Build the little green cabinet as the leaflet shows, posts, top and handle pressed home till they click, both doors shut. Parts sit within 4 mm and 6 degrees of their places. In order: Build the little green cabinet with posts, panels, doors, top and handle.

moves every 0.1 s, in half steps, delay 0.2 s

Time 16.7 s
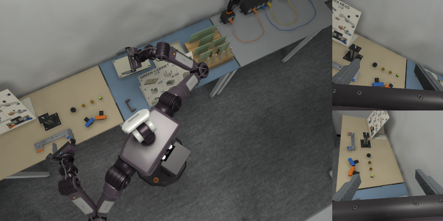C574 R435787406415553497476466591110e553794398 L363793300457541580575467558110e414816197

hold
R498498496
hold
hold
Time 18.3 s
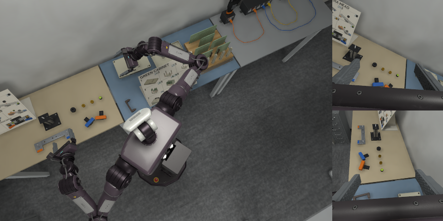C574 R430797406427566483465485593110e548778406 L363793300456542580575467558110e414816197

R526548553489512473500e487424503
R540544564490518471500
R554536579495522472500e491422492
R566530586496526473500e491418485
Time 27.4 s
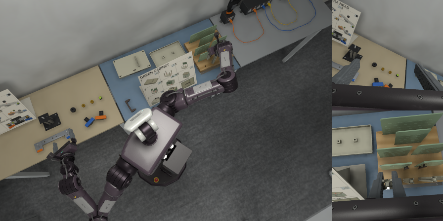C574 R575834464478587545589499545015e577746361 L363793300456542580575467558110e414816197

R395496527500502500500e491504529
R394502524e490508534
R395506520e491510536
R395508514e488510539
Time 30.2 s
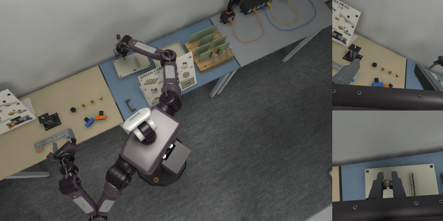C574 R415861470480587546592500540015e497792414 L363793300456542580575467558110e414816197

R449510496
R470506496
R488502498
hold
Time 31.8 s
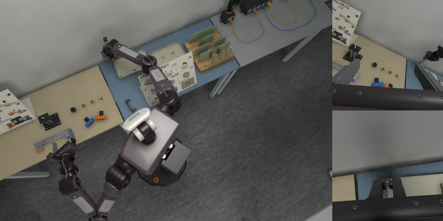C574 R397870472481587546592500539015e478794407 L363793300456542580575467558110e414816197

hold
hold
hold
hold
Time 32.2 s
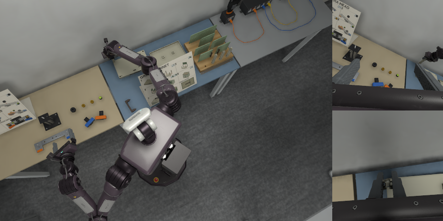C574 R397872472481587546592500539015e478795406 L363793300457542580575467558110e414816197

R504496498
hold
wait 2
R504508498
R504516498
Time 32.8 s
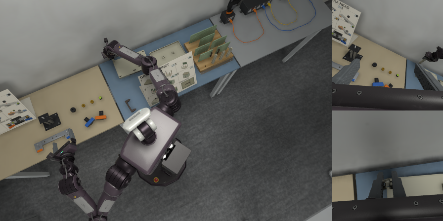C574 R397872472481587546592500539015e478795406 L363793300456542580575467558110e414816197

R504516498
R503514497
R504516498
R504516498
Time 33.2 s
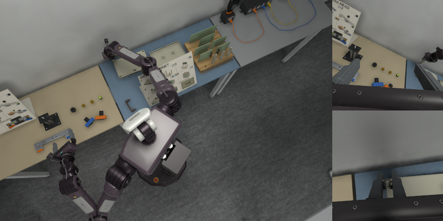C574 R397874472481586547592500539015e477795406 L363793299456541580575467558110e414816197

R504516498
hold
R504512498
R504506498
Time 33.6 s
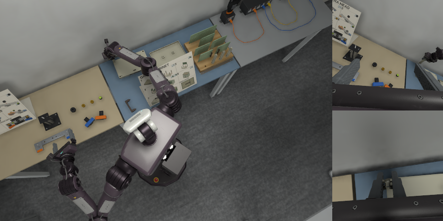C574 R397874472480586547592500539015e477795406 L363793299457541580575467558110e414816197

R505500497
R509498489
R512498482
R513498485
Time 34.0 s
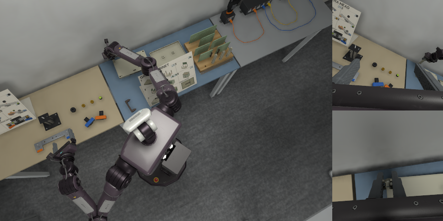C574 R398874471480586547592500539015e479796407 L363793300457542580575467558110e414816197

R508498491
hold
R501498498498500499500
hold
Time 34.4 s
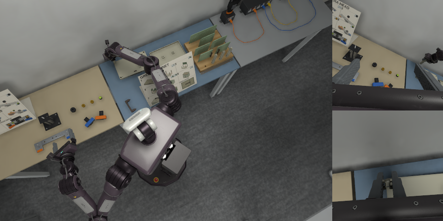C574 R399874469480586546592500539015e481796407 L363793300456541580575467558110e414816197

hold
R503498497500500500525
hold
hold
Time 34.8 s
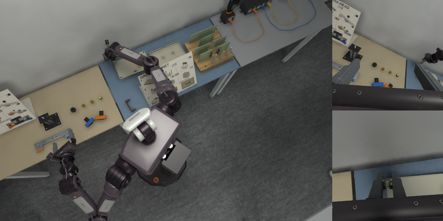C574 R399874469480587546592500539015e481796407 L363793300457542580575467558110e414816197

hold
hold
hold
hold
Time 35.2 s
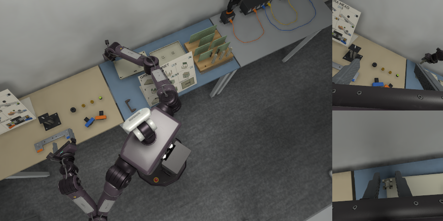C574 R399874469480587546592500539041e481796407 L363793300456542580575467558110e414816197

hold
R501474498
R506448499
R518424500
R537414499498500499500
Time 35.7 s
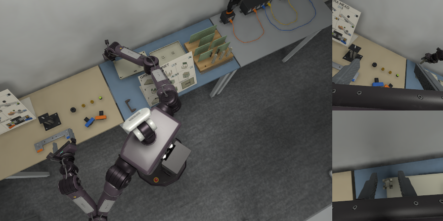C574 R399869469480587546592500539040e482794409 L363793300457542580575467558110e414816197

R563424503
R587444505498500499500
R601466506496498499500
R609478507
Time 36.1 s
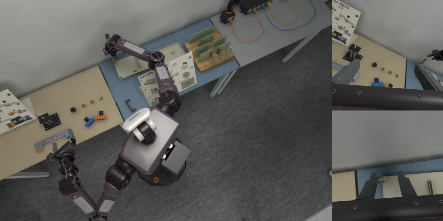C574 R409854470481587546592500539040e496789414 L363793300457542580575467558110e414816197

R610484505496500499500
R608486504497500497500
R607484505497500497500
R608484504497498497500
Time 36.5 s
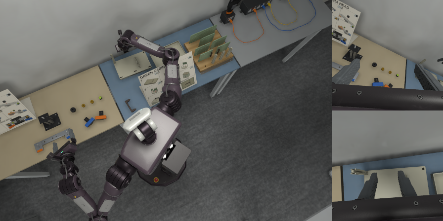C574 R434849472481588543592500540040e517785415 L363793300457542580575467558110e414816197

R607484503496498499500
R606484504496500499500
R606484504497500497500
R607484503497498497500
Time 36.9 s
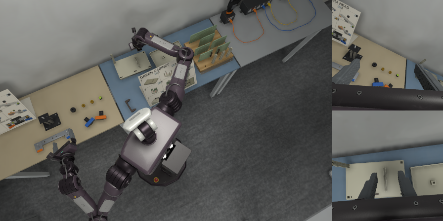C574 R455846473481589541591500541040e537778411 L363793300457542580575467558110e414816197

R606482504496498499500
R606482504
R606484504497500497500
R607484503497500497500
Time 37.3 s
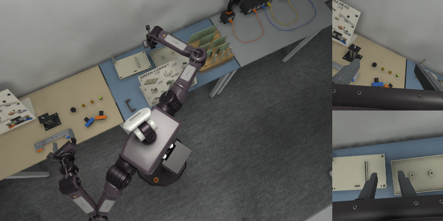C574 R481842475482590539591500542040e552767403 L363793300457542580575467558110e414816197

R606484504e542466459
R606482504497498500500e540476458
R606482504496498499500e532474461
R607486503e525472464
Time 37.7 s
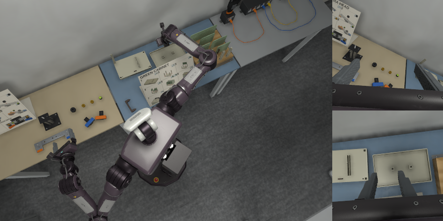C574 R504839476483591537591500542040e562759394 L363793300456542580575467558110e414816197

R607490500497500497500e524478465
R606490497
R606494497498498499500
R607500493498498499500
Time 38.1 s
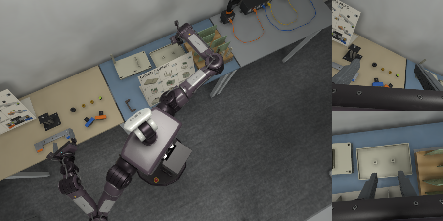C574 R525837477484592535590500543040e567754386 L363793300456542580575467558110e414816197

R606504491496500499500
R605508489
R604514487498498499500
R605518483498498499500e508504491
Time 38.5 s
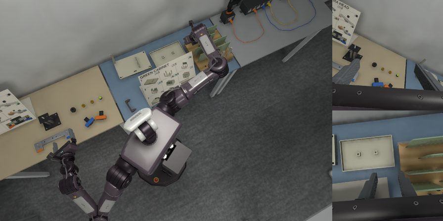C574 R548838476484593532590500543040e569751381 L363793300457542580575467558110e414816197

R605522480498500499500e507510495
R602524480498500499500e504510498
R599526478497500497500e501514506
R595530480
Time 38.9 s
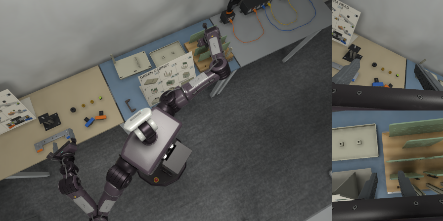C574 R571843473485594531590500544040e571752380 L363793300457542580575467558110e414816197

R586538480498500499500
R574548483
R551556488
R530562491
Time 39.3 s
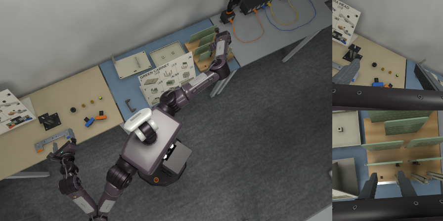C574 R591851469485595529590500544040e570758383 L363793300457542580575467558110e414816197

R512564495
R503560497
R500548497500500497500
R501532496
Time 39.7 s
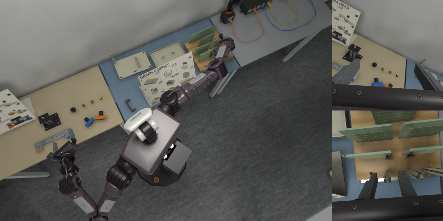C574 R597865468485595529590501544040e569767386 L363793300457542580575467558110e414816197

R501514496500500500500
hold
hold
hold
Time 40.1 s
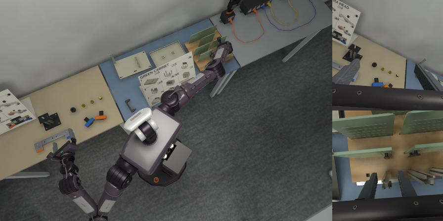C574 R597871468486595528589500545040e569769387 L363793300457542580575467558110e414816197

hold
R500498497
hold
hold
R500498497
R500498497500500500460
hold
R500498497
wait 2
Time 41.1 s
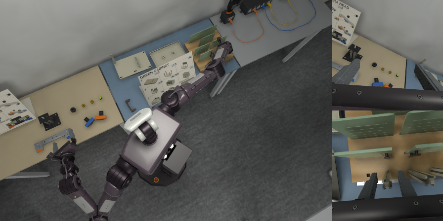C574 R596871468486595528590500545040e569769387 L363793300456542580575467558110e414816197

hold
hold
hold
hold
